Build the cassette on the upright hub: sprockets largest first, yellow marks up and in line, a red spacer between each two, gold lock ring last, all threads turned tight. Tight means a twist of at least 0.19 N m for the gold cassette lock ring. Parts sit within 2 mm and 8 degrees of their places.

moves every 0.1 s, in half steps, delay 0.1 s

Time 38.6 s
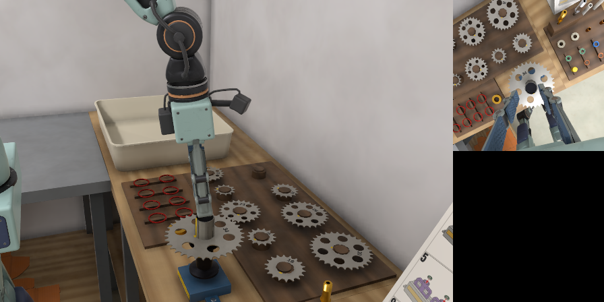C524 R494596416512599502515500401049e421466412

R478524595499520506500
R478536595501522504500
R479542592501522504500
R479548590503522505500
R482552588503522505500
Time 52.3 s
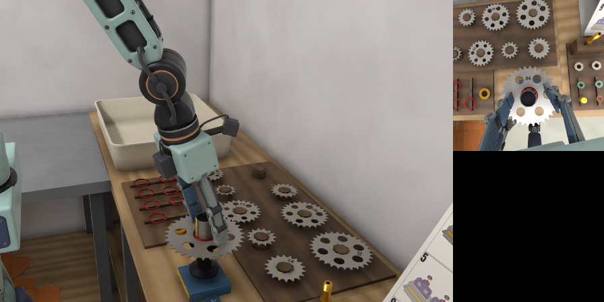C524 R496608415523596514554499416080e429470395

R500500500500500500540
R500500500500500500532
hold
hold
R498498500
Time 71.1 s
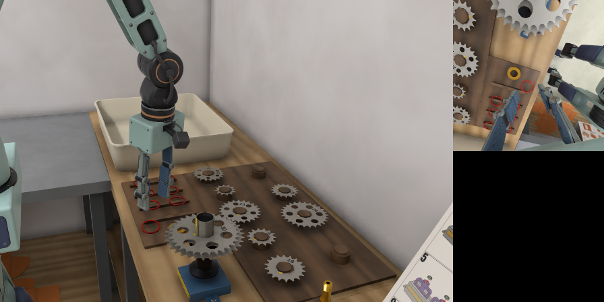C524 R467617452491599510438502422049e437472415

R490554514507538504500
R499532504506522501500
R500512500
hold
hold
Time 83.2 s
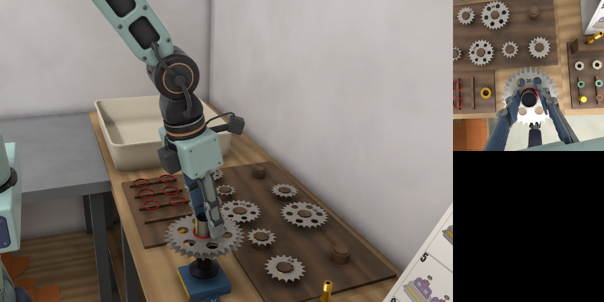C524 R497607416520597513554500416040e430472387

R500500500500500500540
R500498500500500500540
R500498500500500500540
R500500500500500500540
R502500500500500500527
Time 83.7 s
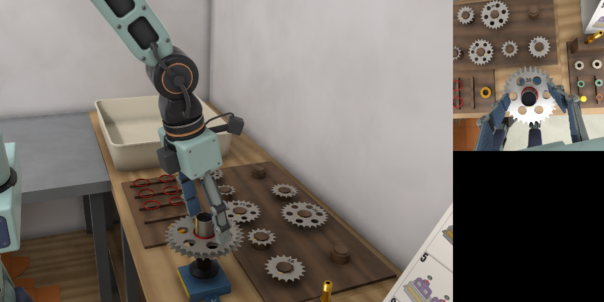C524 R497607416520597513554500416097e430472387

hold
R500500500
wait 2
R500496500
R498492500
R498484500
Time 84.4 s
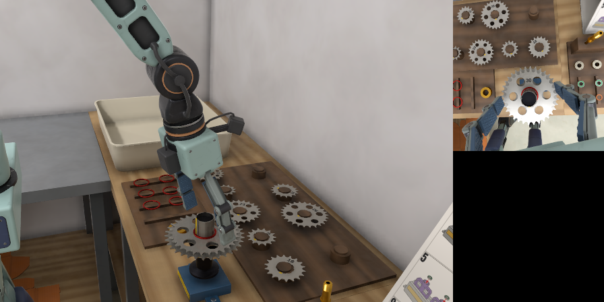C524 R497607416520597513554500416117e429472387

R500476502
R509458506
R520448519500502502500
R542472539499506504500
R561504559497508505500
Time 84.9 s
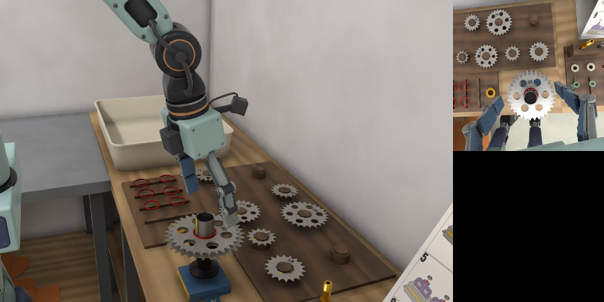C524 R499598417519597513553500415117e424469389

R572522568496506507500
R572526568496506507500e597544516
R568530565496508507500e593550524
R569532563497508505500e586552534
R570536565497508505500e580556541
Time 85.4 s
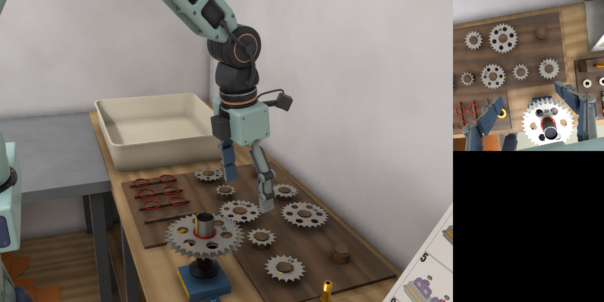C524 R517603435513599508547501412117e448479394

R568536565497508505500e577562544
R568540565497508505500e573568547
R567540562497508503500e566572550
R565544562497506503500
R563546559497506505500
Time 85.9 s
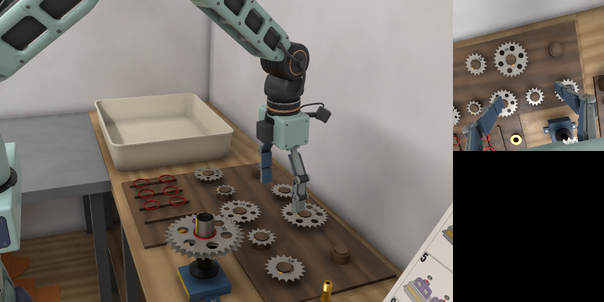C524 R534612451507600504541501409117e469498407

R561552559497508505500
R557556554499508504500
R538550536500506502500
R521538516500504502500
R509520506
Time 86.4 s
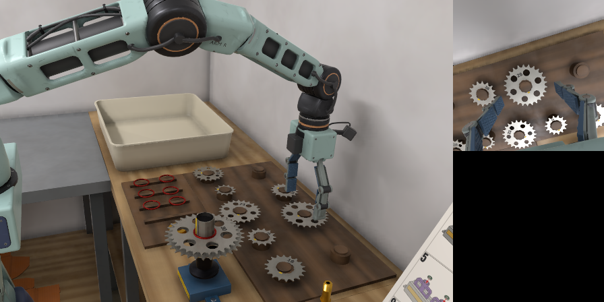C524 R551627467500600500534500406117e482523423

hold
hold
hold
R501510502
R501520504500498498500
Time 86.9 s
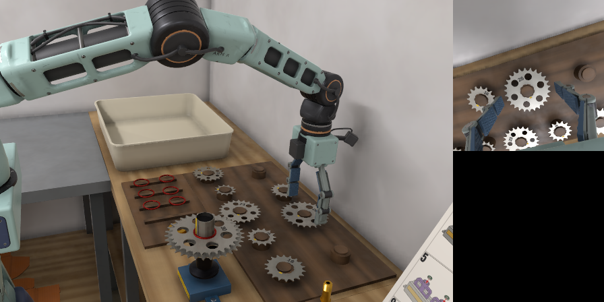C524 R552630468500600500534500406117e483526425

R499520504
R500512500
R500508500
hold
hold
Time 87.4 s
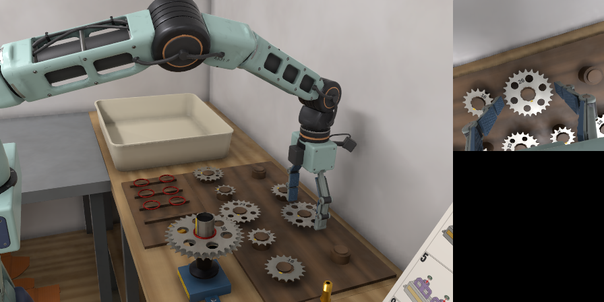C524 R552634468500600500535500406117e483528425

hold
R500500500500500500484
hold
hold
hold
hold
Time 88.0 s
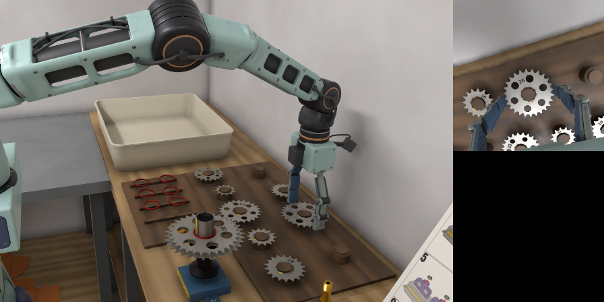C524 R552634469500600500535500406107e483528425

R500500500500500500493
R500494500
R498484500
R490466489500502500500
R475446475500504498500
R458434461501504496500e472412449
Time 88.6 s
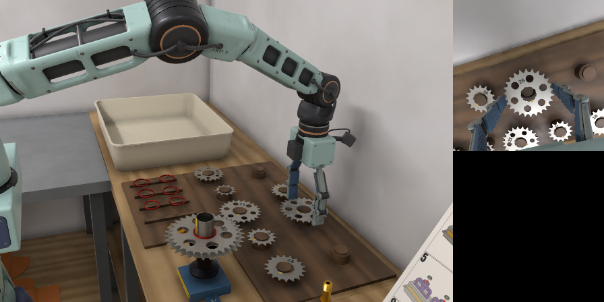C524 R551630468501600500534500406107e482524424

R445434449500504498500
R440442444500506498500
R437446441500506498500
R435448440500506498500
R435452440
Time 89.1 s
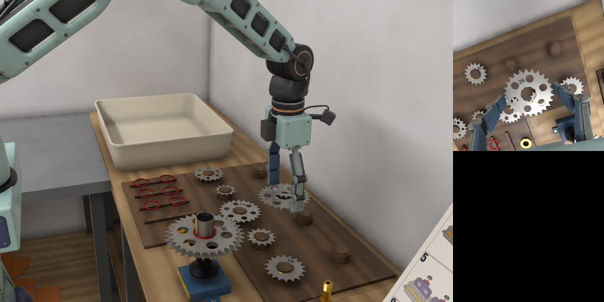C524 R534612452506600501529500404107e470498410

R433456438502504500500
R432458435500506498500
R432462435500506498500
R430464435500506498500e419448469
R428470432500506498500
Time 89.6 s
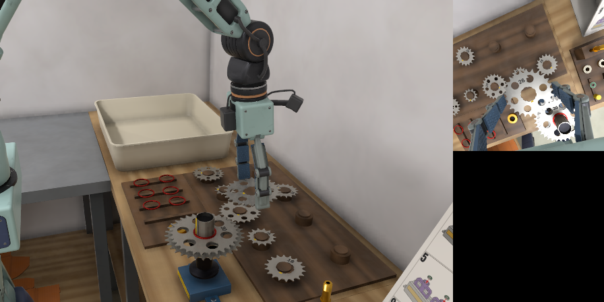C524 R518601436509600502524500403107e449479401

R427474430500506498500
R430488435500504498500
R435508438500504500500
R450520452500504500500
R475526475500504500500
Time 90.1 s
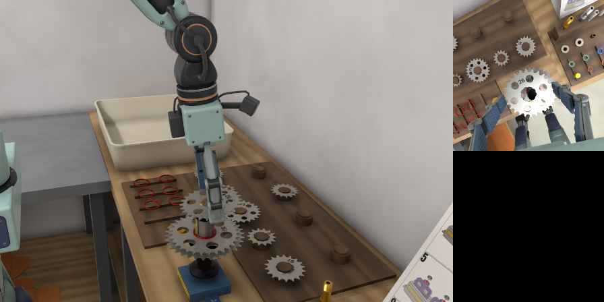C524 R498597418513599503519500402107e427468398

R492522492
hold
hold
R498498500
hold
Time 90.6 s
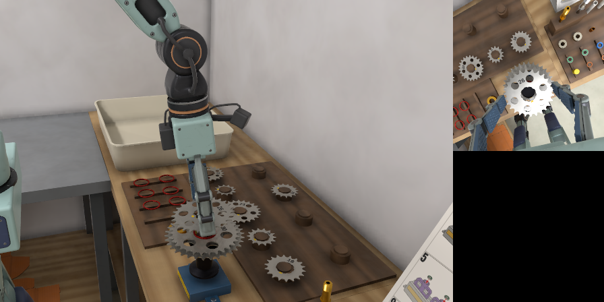C524 R495601415513599503518500402107e427468397

R502502500
R504506501
R504508501
R504506501
R504502501
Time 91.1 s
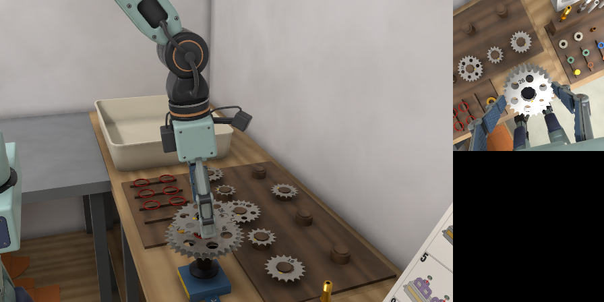C524 R495603415512599503518500402107e428469397

R506500501
R506500500
R504502499499500504500
R504506501498500510500
R502512500497500512500
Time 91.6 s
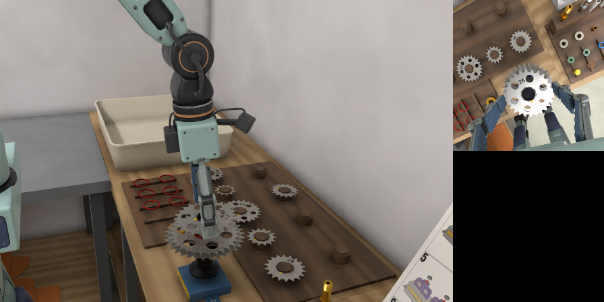C524 R496603415509600502518500402107e430470396

R500520500498500510500
R500528500498500508500
R500526500499500506500
R500518500
R500508500
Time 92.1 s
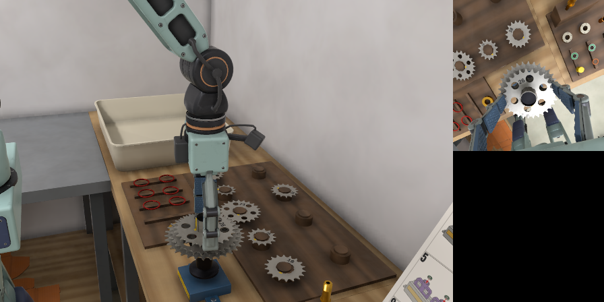C524 R496609415501600500518500402107e439474394

hold
R500500500
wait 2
R500500500500500500510
R500500500500500500508
hold
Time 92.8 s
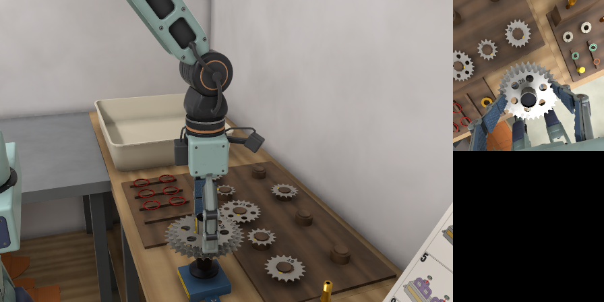C524 R496610415501600500518500402107e440474394

hold
R500494500
R500484500
R498462501
R497436503502502500500e456478503
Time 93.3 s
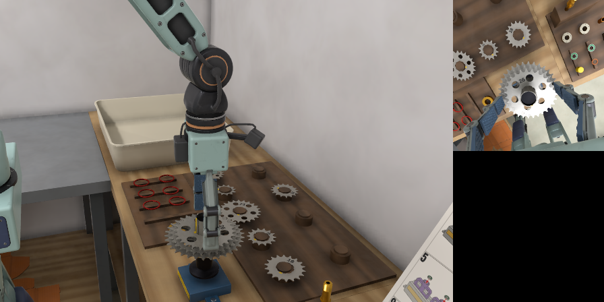C524 R496609415501600500518500402115e438474394

R492432523500508500500e455476513
R483454558500512502500e470482530
R476482587500516502500
R474506596500518502500
R475524593502516500500
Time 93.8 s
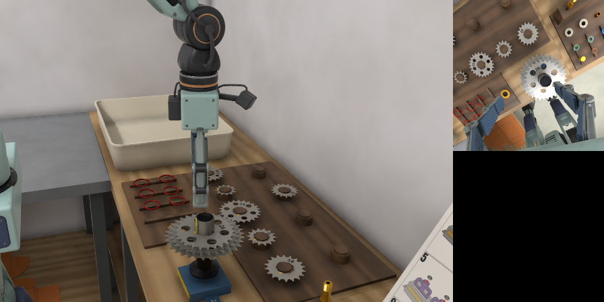C524 R492596429501600500507499400115e429469401

R475534593502516500500
R475536593502518500500
R475540593502516500500
R476544587502516500500
R476546585500518500500e544526546
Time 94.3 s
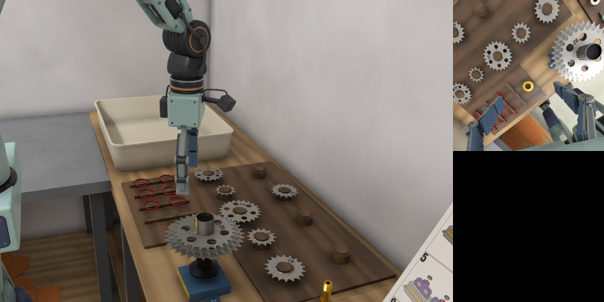C524 R484606454500600500491500400115e438472411

R476550587500518500500
R476552585502516499500
R478558579502516499500
R479562573502516499500
R484560562502514500500
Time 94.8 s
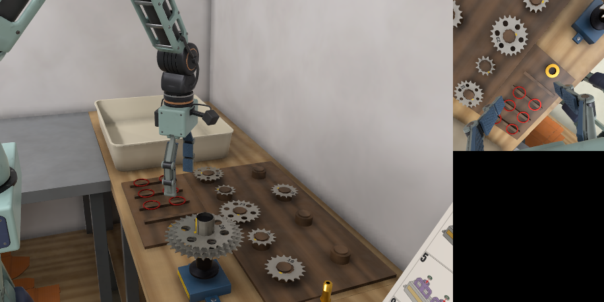C524 R478621477500600499475499403115e449481427

R491548537502510500500
R496530516502506499500
hold
R498502500
R500500500500500500500
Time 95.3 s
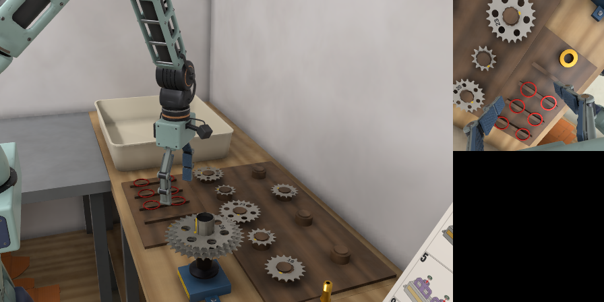C524 R476630484500600500468500405115e454488438

hold
R500500500
R500502500500500500460
R500504500500500500460
R500506500500500500460
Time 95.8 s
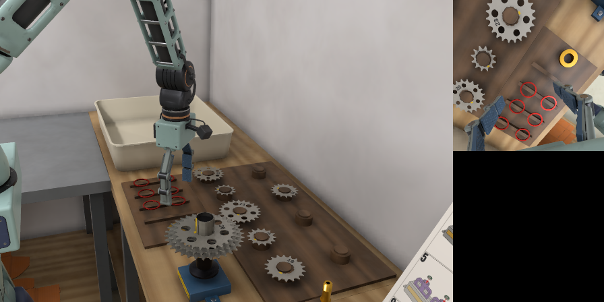C524 R476630484500600500468500405108e454488439

R500506500500500500460
R500508500500500500460
R500508500
R500510500
R500514500
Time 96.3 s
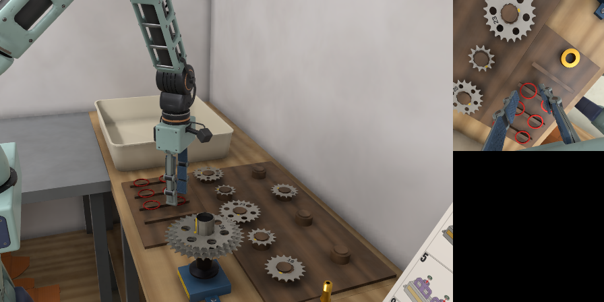C524 R476632484500600500468500405050e455489440

R502514500
hold
hold
hold
R498500500500500500485
hold
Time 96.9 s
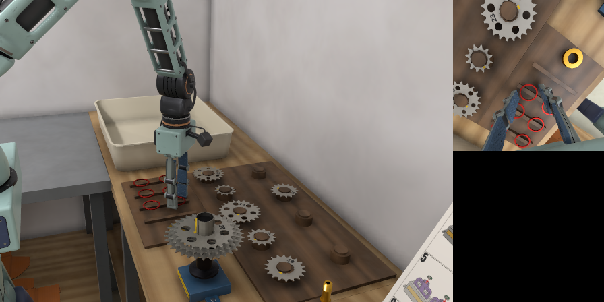C524 R476634484500600500468500405050e456490441

R500500500
hold
R500494500
R500482500500500500492
R503462488500496498500
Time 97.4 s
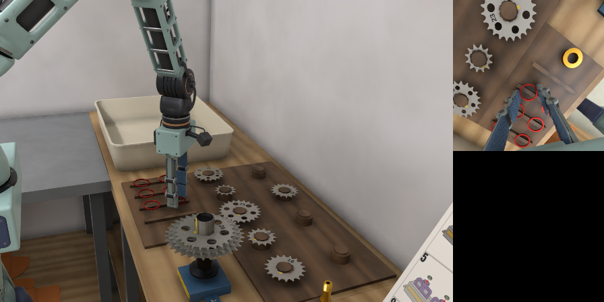C524 R476634484500600500468500405041e455490441

R507440471499490498500e477462451
R512428452499484498500
R518426430499482498500
R521432417499482498500
R523442411497482497500
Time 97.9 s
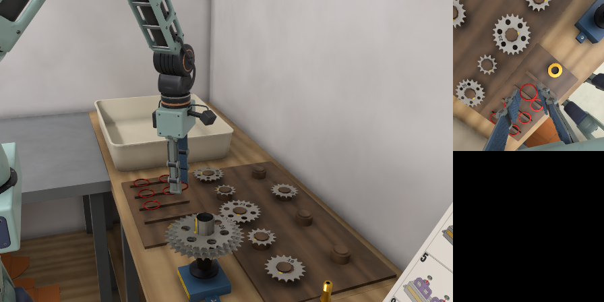C524 R479618474503600500479501402040e447479427

R524448407497482497500
R524452405499482496500
R526458405499482496500
R527460402497482495500
R526466399497482497500e456484460
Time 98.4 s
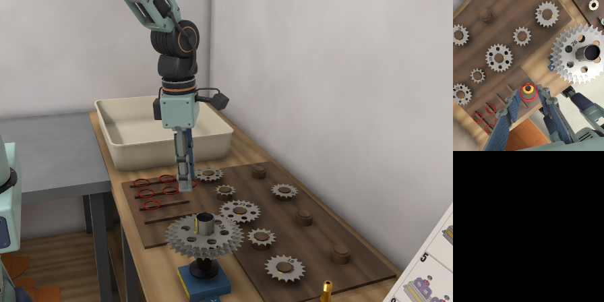C524 R485603449508600501496501400040e433470411

R526470399499482498500e464488464
R528478398499482496500e470492470
R527490402499482496500
R520504422499486496500
R514516452499490498500
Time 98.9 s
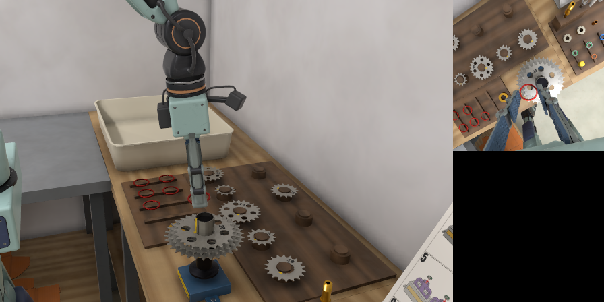C524 R493596421511599502513501401041e423467401

R505518481
R501508494498498500500
hold
hold
hold
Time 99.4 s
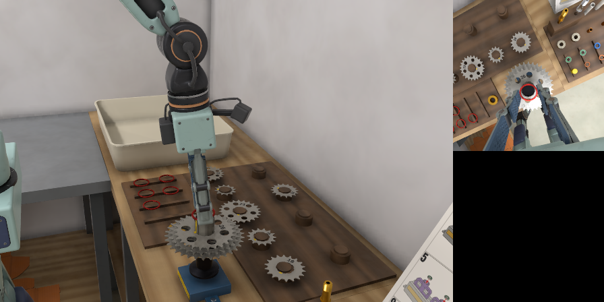C524 R494599415512599502518500402040e425468398

R502504500500500498500
R501508502
R501508502
hold
R502500499
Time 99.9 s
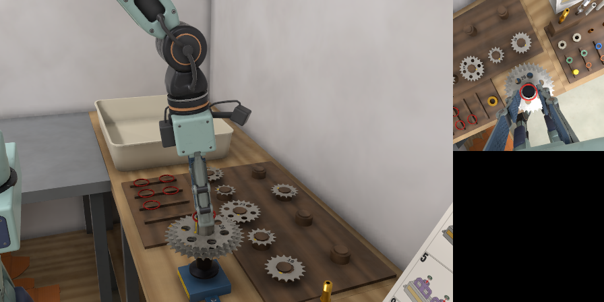C524 R495600415513599502518500402040e426468398

R504500499
R502504500500500502500
R502506500499500506500
R502510500497500512500
R502514500498500516500
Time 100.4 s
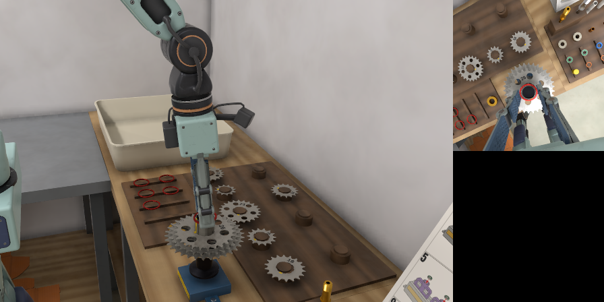C524 R495601415510600501518500402040e428469397

R502520500499500512500
R500522500498500508500
R500518500
R500512500
hold
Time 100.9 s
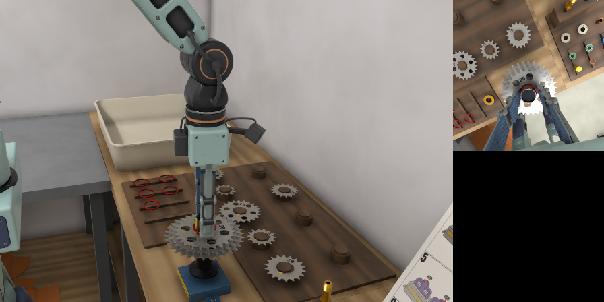C524 R496606415501600500518500402040e437473395

R500502500
hold
hold
R500500500500500500540
R500500500500500500540
R500498500500500500540
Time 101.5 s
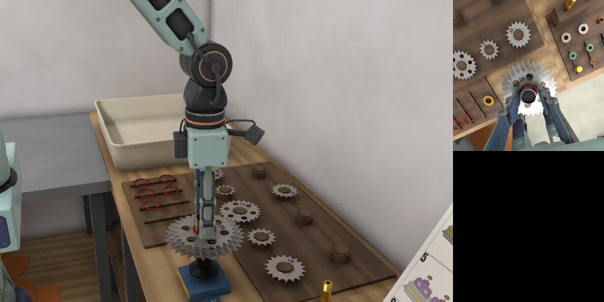C524 R496607415501600500518500402041e437473395

R500498500500500500540
R500500500500500500540
R500500500500500500529
hold
R500500500
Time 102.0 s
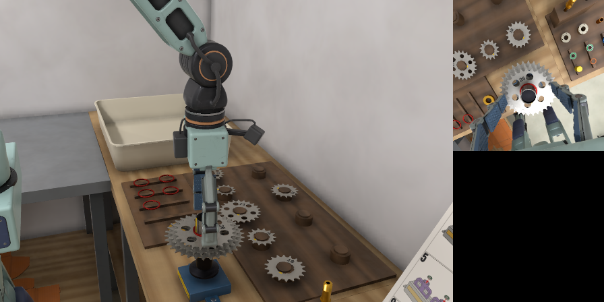C524 R496607415501600500518500402105e437473395

R500498500
R500490500
R500478502
R502454507500496500500
R506438518500488500500
